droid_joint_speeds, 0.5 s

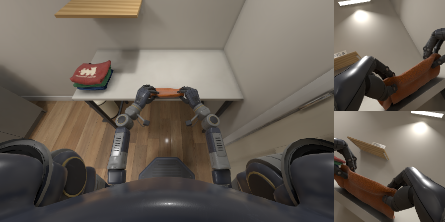R joints -11 -8 10 98 101 -30 -90, 512 -75 73, 68 51 -53, 52 17 84, 5, tips 16 34 124, 18 54 126, 4 53 127, -12 49 120, -28 49 110. L joints 19 -8 -18 98 95 -32 -88, 513 66 74, 68 -51 -53, -52 17 -83, 6, tips 18 -33 124, 28 -51 126, 5 -55 127, -12 -47 120, -28 -82 109. Torso joints 520. Base. Head 0 60. Camera 98 0 584, 50 0 -87, 0 -100 0

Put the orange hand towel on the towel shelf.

[-0.02, 0.15, 0.04, 0.17, -0.50, -0.02, 0.57, 1.00, 0.000, 0.000, 0.000, 0.000, -0.003, -0.001, 0.000, 0.000, 0.000, 0.000, 0.000, 0.000, 0.000, 0.000, 0.000, -0.05, 0.15, -0.01, 0.17, -0.41, 0.07, 0.54, 1.00, 0.000, 0.000, 0.000, 0.000, 0.000, 0.000, 0.000, 0.000, 0.000, 0.000, 0.000, 0.000, 0.000, 0.002, 0.000, 0.000, 0.000, 0.000, 0.000, 0.00, 0.00]
